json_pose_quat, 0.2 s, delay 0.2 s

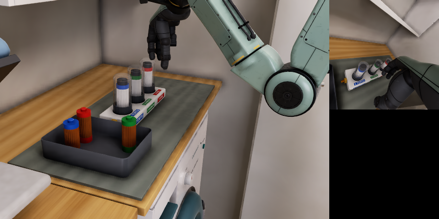R 559 15 231, 1 0 -100, 84 -55 0, 68, tips 19 12 148, 31 100 150, 8 100 150, -14 48 80. Camera -35 692 474, 59 -70 -41, -75 -66 4
{"arm": {"position": [0.559, 0.015, 0.231], "rotation": [0.000, 0.880, 0.476, 0.003], "gripper": 0.068, "thumb": [0.019, 0.012, 0.148], "index": [0.031, 0.100, 0.150], "middle": [0.008, 0.100, 0.150], "ring": [-0.014, 0.048, 0.080]}}

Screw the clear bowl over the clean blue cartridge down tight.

{"arm": {"position": [0.548, 0.011, 0.233], "rotation": [0.000, 0.868, 0.497, 0.003], "thumb": [0.019, 0.013, 0.148]}}
